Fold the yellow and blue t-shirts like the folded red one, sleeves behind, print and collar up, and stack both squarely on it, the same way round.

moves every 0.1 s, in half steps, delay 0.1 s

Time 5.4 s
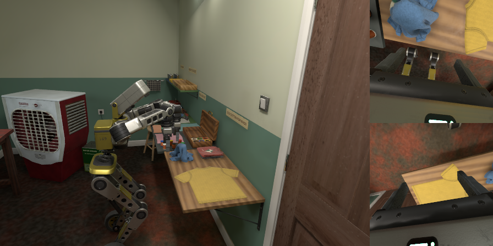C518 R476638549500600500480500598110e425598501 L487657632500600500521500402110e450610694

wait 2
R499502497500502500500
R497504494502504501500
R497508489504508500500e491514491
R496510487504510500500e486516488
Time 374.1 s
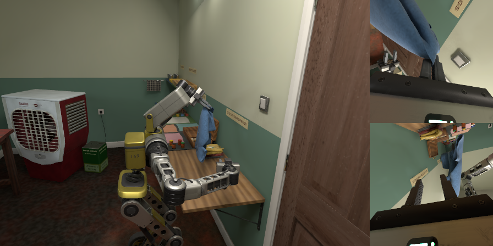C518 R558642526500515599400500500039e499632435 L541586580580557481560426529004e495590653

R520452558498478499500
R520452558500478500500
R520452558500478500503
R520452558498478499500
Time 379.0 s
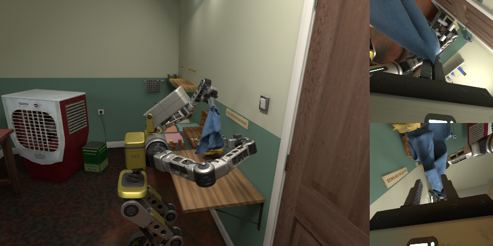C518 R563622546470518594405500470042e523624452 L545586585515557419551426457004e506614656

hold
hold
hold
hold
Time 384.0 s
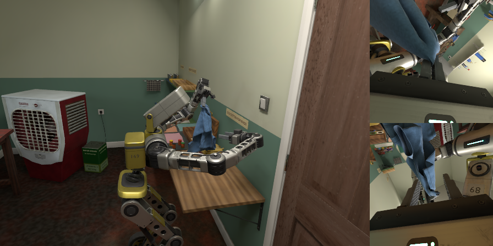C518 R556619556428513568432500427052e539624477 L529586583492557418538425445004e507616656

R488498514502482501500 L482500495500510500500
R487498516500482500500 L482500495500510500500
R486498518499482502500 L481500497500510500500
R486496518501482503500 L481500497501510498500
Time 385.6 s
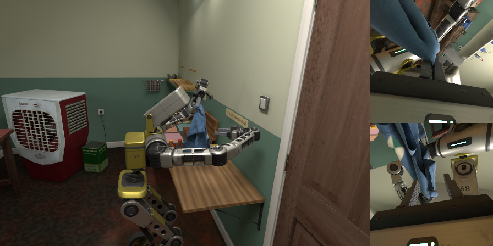C518 R550617564411510544456500410054e543624495 L520586582479557420528426439004e508617654

hold
hold
hold
hold
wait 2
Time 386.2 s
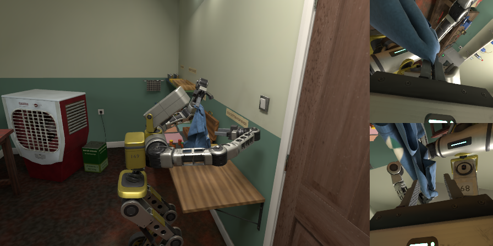C518 R550617564411510544456500410054e543624495 L520586582479557420528426439004e508617654

hold
hold
hold
hold
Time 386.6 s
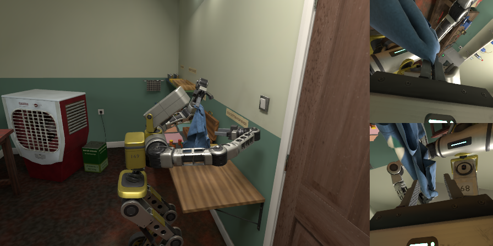C518 R550617564411510544456500410054e543624495 L520586582479557420528426439004e508617654

hold
hold
hold
hold
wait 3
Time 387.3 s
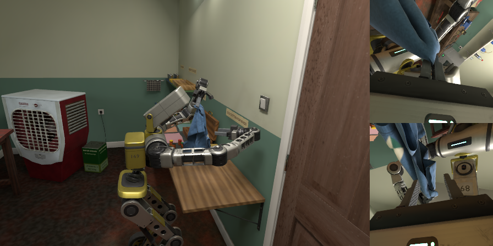C518 R550617564411510544456500410054e543624495 L520586582479557420528426439004e508617654

hold
R496504503
R493508505
R488514505
R483518507500498500496
R478520511
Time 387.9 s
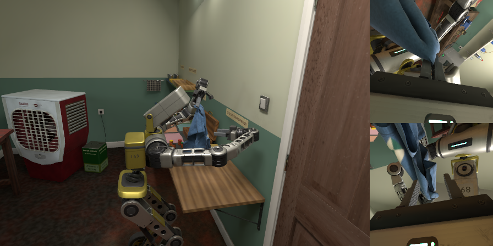C518 R549619565411510544456500410054e543625494 L520586582479557420528426439004e508617654

R475520514500500500496
R473518513e498502483
R473518513
R472514515
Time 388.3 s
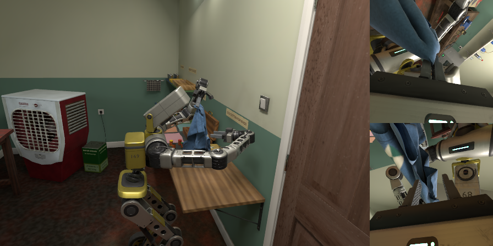C518 R543623567411510544456500410047e543626491 L520586582479557420528426439004e508617654

R470512514
R470510514
R469508516
R468506517
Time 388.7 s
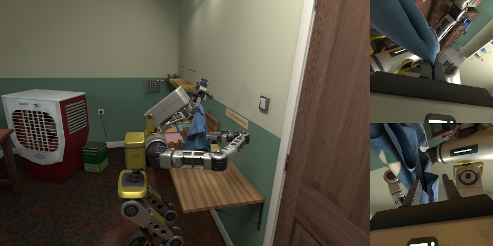C518 R536626571411510544456500410047e542628489 L520586582479557420528426439004e508617654

R469502516
R473492513
R479482510
R486476506
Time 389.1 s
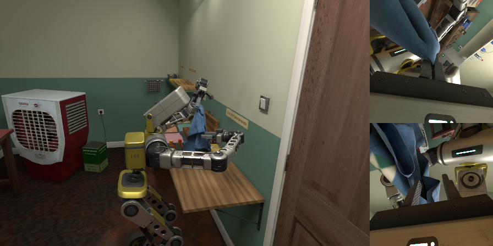C518 R530626574411510544456500410047e542628488 L520586582479557420528426439004e508617654

R494474503
R497478501
R500486500
R500492500
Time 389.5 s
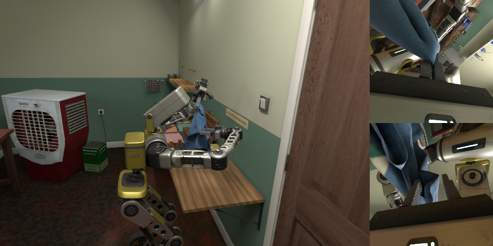C518 R528621575411510544456500410047e542625488 L520586582479557420528426439004e508617654

hold
R500500500
hold
hold
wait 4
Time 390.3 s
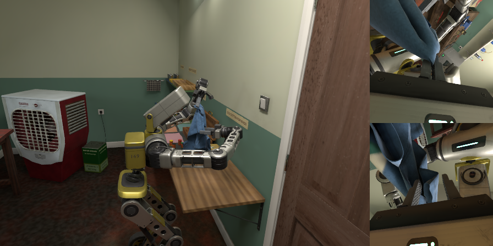C518 R528620575411510544456500410047e542625488 L520586582479557420528426439004e508617654

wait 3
R500500500500500500487
R497498501500500500467
hold
R498500504
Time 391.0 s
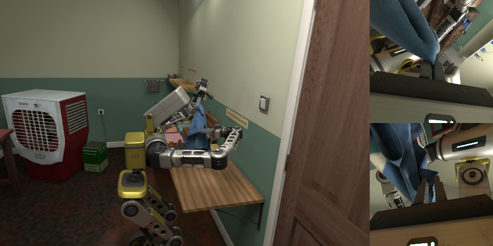C518 R528620575411510544456500410014e542625488 L520586582479557420528426439004e508617654

R501500503500500500493
R500500500500500500493
R500500500500500500495
hold
hold
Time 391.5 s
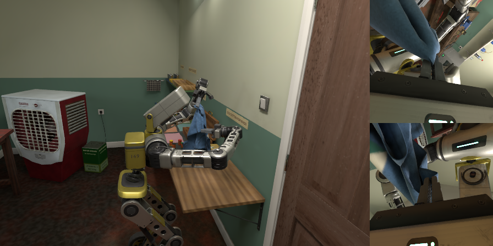C518 R528620575411510544456500410005e542625489 L520586582479557420528426439004e508617654

hold
hold
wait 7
R504498497502502496500
R508496493505504494500 L499500502
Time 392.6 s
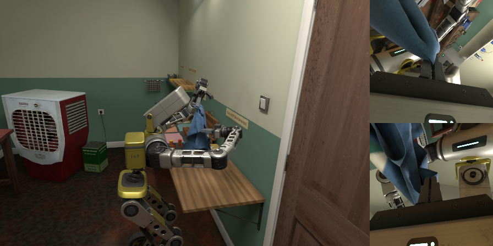C518 R528620575411510544456500410003e542625489 L520586582479557420528426439004e508617654

R514492489510506489500 L497502501
R519488490512508486500 L496504503
R524484488515510481500 L496504503
R528484485517512480500 L496506503
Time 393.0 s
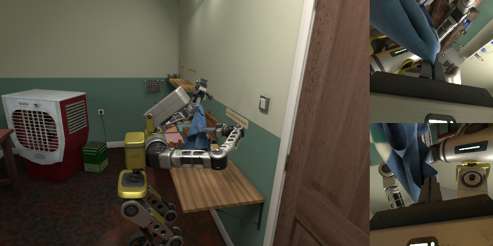C518 R532618573415516550451513414003e541623485 L519586582479557420528426439004e508617654

R530482486520512479500 L499508502
R529480488521514477500 L499510502
R526480489518514478500 L499512502
R524480488518512478500 L499512502
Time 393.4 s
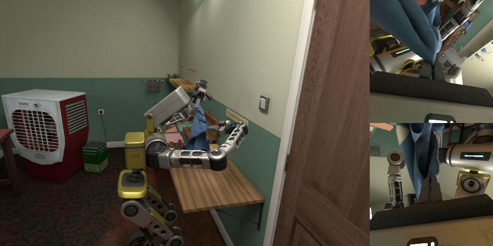C518 R538614570423521560447532421003e540622481 L519588583479557420528426439004e508619655

R525478490518512478500 L499512502
R524476492518512478500 L499514502
R523476494517512475500 L500514500499498502500e494510511
R523478494516512474500 L500516500499494506500e489512517
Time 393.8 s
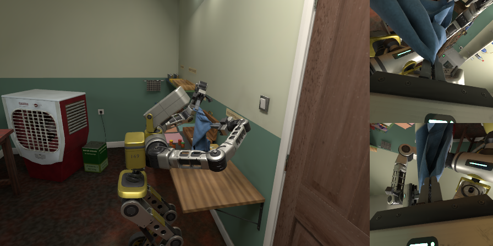C518 R543609568432524569448550431003e538620477 L519591583480557420528426440004e508621656

R521476495510512472500 L503518499499486511500
R520474497507512470500 L505520498498482512500
R522472496508512468500 L507522499495480513500
R522472496508512468500 L507526499495480513500
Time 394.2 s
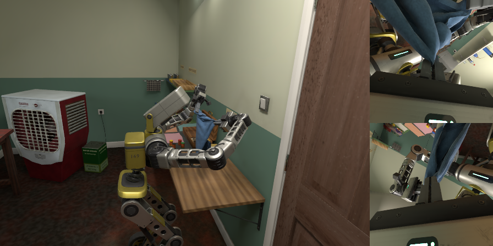C518 R548604567445532577455566440003e537617475 L520595583484554417540427444004e505624660

R520472497505510469500 L510528498496480516500
R517472498505510469500e488472492 L512530499496480516500
R519472498508512468500e488474489 L513530497497480514500
R519472498508512468500 L513530497497480514500
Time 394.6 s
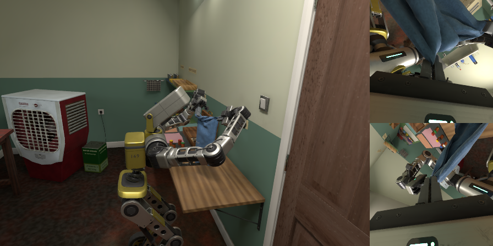C518 R552598566460540582468578446003e534612473 L522601582491550414556431454004e501630665

R519472498508510468500 L513530497496480516500
R516474499505510469500 L513530500496480516500
R515476501501510471500 L514528498496480516500
R513478500499508472500 L515526497494478517500
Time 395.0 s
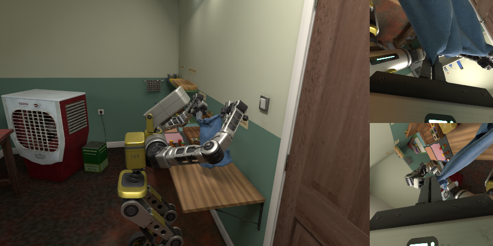C518 R556592567478545586485586451003e532607471 L525608581500546411571437467005e496636669

R514478498495506475500 L516524495491478518500
R514478498494504477500 L518526496491480518500
R513478497494504477500 L521526495492480520500
R513478496495506475500 L524526492492478520500
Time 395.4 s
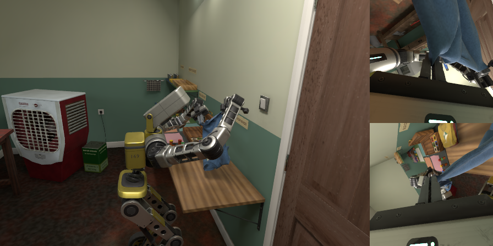C518 R558588567490552585500585448003e530602472 L530612580509539408582445484005e492640672

R513478496495506475500 L525526490492478520500
R513478497494504477500 L526528489493480519500
R513480497494504477500 L530530491492480520500
R513480496496506478500 L530528491492480520500
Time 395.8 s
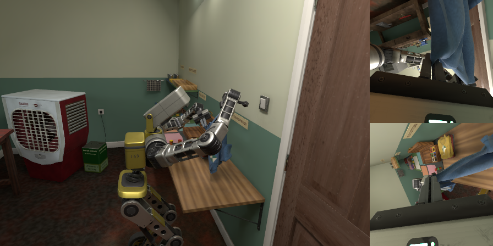C518 R561585567502557582513581443003e529598474 L536617577519533408589455502005e490643673

R512478495498506478500 L527528491493480519500
R510478494497504480500 L522526491496484516500
R507480495498504486500 L517524493499488515500
R505482494500504491500 L512520495501492512500
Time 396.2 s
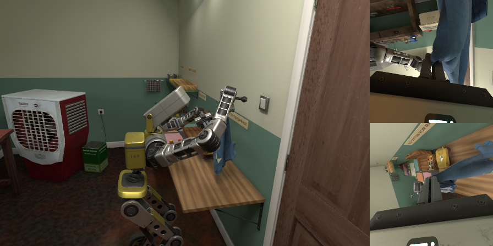C518 R562584567512560579523576439003e527595474 L542619575527529408592464515005e490644673

L504518500503496508500
L499518502
hold
hold
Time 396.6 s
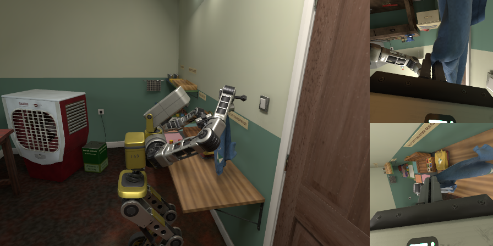C518 R562584567514560578524575438003e527595474 L543620575528528408592465518005e490644673

hold
hold
L496516503504500509514
L496518503503500511516
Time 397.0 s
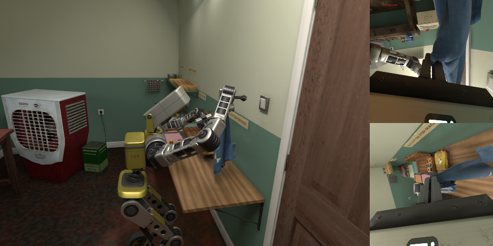C518 R562584567514560578524575438003e527595474 L542620575528528408592465518009e490644673

L499510502500498509500
L499508502497498510516
L499508506494496511500
L496508512494494512503
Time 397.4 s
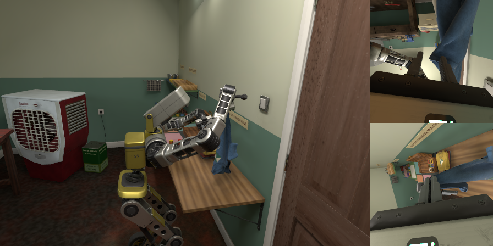C518 R563582566514559580523576439003e527594474 L542623575527530408594473519037e489645673

L489506526491490513500
L482504540488488514503
L477504553487486516500
L475504557487486516500
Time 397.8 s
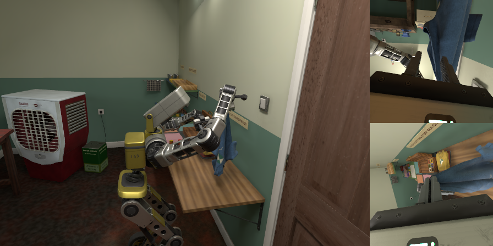C518 R563582566514559580523576439003e527594474 L539624582531526409595484528043e482646677

L476508555487486511500
L478512552489486508500
L477518549490486506500
L478520547490486506500
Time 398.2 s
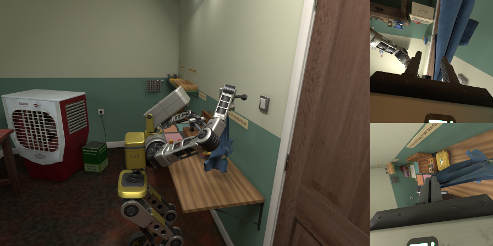C518 R563582566514559580523576439003e527594474 L533627595540520411591496540043e459645685

L480522544491488504500
L481522537493490505500
L486520527494494503500
L492514516496496503500
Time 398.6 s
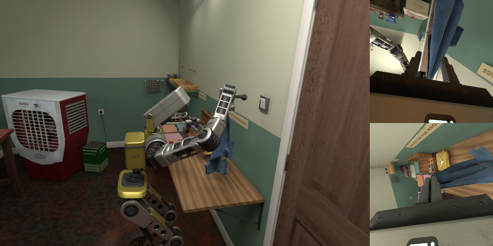C518 R563582566514559580523576439003e527594474 L530631603546517413588501547043e445638686

L497506510
L498502504500498500500
hold
hold
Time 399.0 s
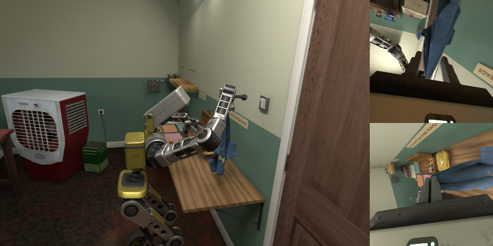C518 R563582566514559579523576439003e527594474 L529632604548516414587502549043e440632686

hold
hold
hold
hold
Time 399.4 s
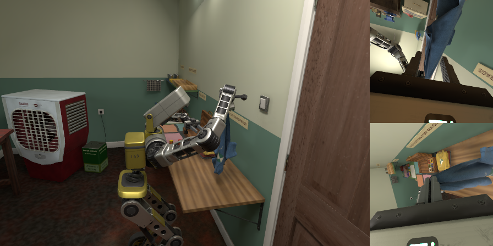C518 R563582566514559579523576439003e527594474 L529632604548516414587502549043e440632686

hold
hold
hold
hold
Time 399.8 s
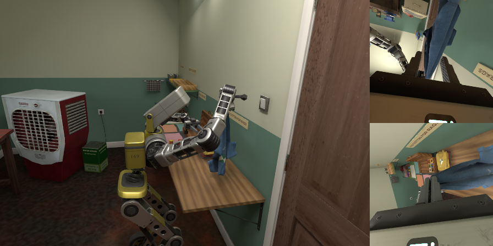C518 R563582566514559579523576439003e527594474 L529632604548516414587502549043e440632686

hold
hold
hold
hold
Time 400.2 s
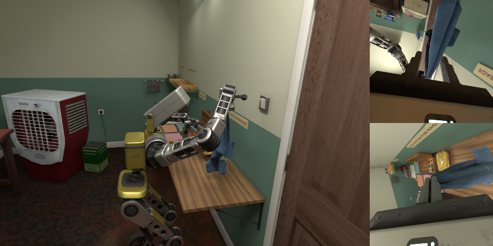C518 R563582566514559579523576439003e527594474 L529632604548516414587502549043e440632686

hold
hold
hold
hold
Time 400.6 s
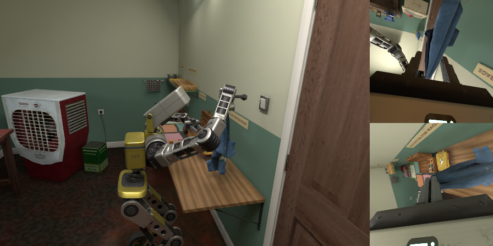C518 R563582566514559579523576439003e527594474 L529632604548516414587502549043e440632686

hold
hold
hold
hold
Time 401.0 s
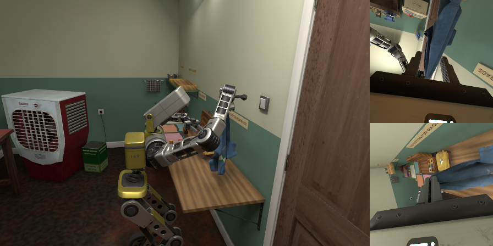C518 R563582566514559579523576439003e527594474 L529632604548516414587502549043e440632686

hold
hold
hold
hold
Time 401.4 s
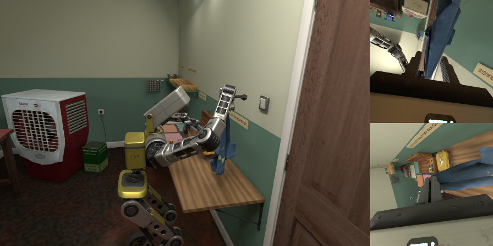C518 R563582566514559579523576439003e527594474 L529632604548516414587502549043e440632686

hold
hold
hold
hold
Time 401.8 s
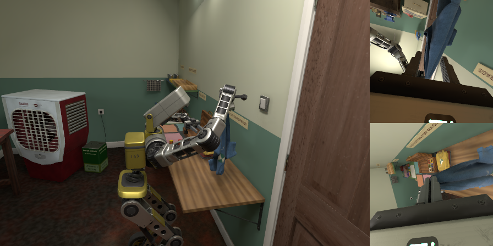C518 R563582566514559579523576439003e527594474 L529632604548516414587502549043e440632686

hold
hold
hold
hold
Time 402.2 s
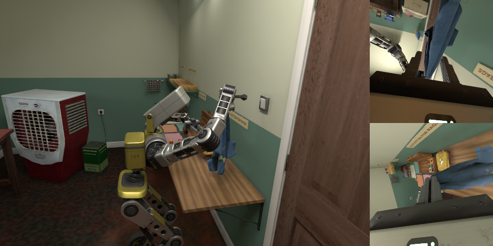C518 R563582566514559579523576439003e527594474 L529632604548516414587502549043e440632686

hold
hold
hold
hold
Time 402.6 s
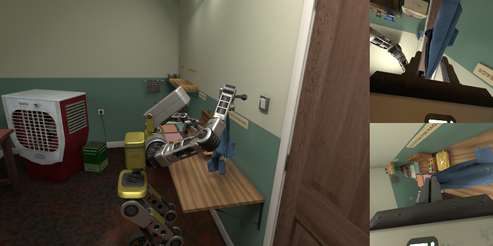C518 R563582566514559579523576439003e527594474 L529632604548516414587502549043e440632686

hold
hold
hold
hold
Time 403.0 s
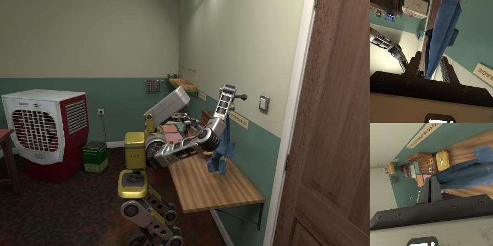C518 R563582566514559579523576439003e527594474 L529632604548516414587502549043e440632686

hold
hold
hold
hold
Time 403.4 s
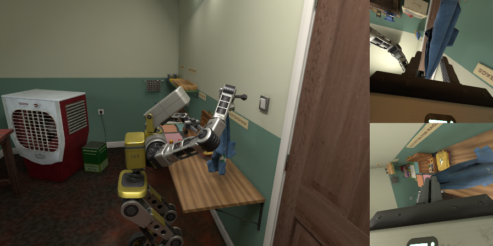C518 R563582566514559579523576439003e527594474 L529632604548516414587502549043e440632686

hold
hold
hold
hold
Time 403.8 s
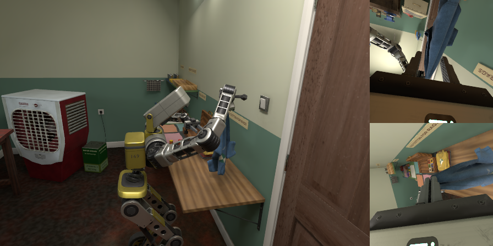C518 R563582566514559579523576439003e527594474 L529632604548516414587502549043e440632686

hold
hold
hold
hold
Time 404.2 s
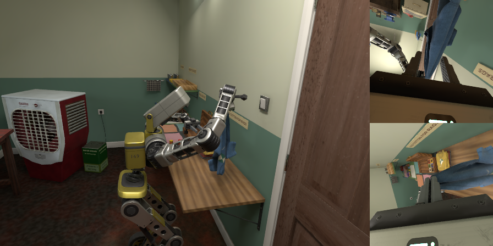C518 R563582566514559579523576439003e527594474 L529632604548516414587502549043e440632686

hold
hold
hold
hold
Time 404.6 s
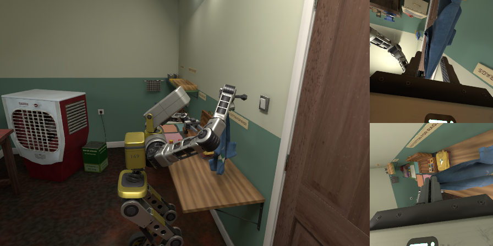C518 R563582566514559579523576439003e527594474 L529632604548516414587502549043e440632686

hold
L503502490
L506504480500498500500
L509506469
L511510456501496498500
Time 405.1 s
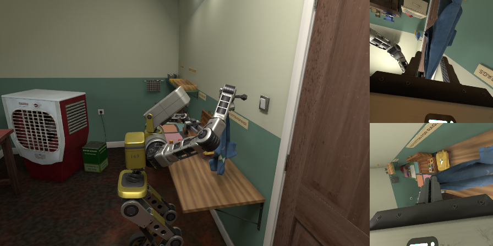C518 R563582566514559579523576439003e527594474 L530633600549516414587502550043e444638686

L515512445499494497500
L517512437499494497500
L519512433500494500500
L517514432500494500500
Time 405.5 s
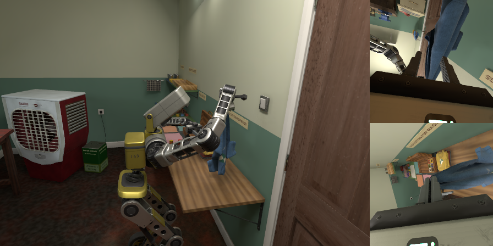C518 R563582566514559579523576439003e527594474 L533636589552515416585501552043e453644686

L517514432499494497500
L516514434499494497500
L516512443500492500500
L513510453500494500500e558544462
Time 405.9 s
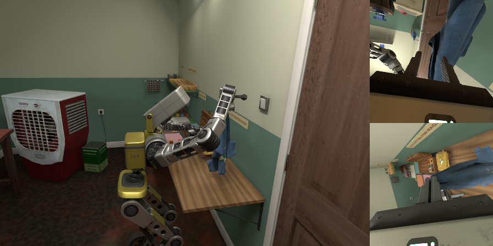C518 R563582566514559579523576439003e527594474 L537639575555514418583501556043e470651681

L511506465499496497500e541532469
L507506477501496498500e527522478
L504504488
L500500496500500500500
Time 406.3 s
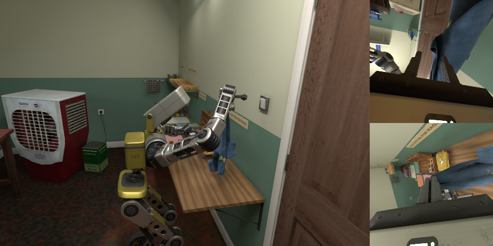C518 R563582566514559579523576439003e527594474 L539640568558514420581500558043e480659674

hold
hold
hold
L504504497
L508506493500500500497
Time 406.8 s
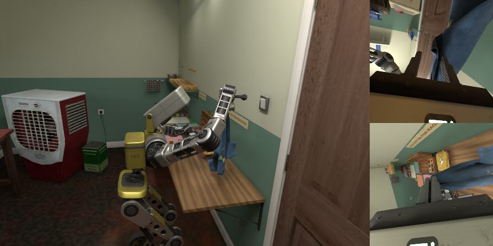C518 R563582566514559579523576439003e527594474 L539640567558514420581500558043e481659673

L513510489
L517512484500500500497
L522514480
L524516474
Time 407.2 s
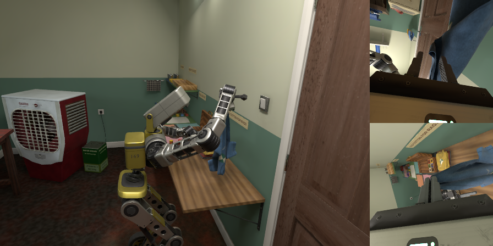C518 R563582566514559579523576439003e527594474 L542642565558514419581500558037e483661671

L524514472
L524510472
L524508472
L522508471500500500497
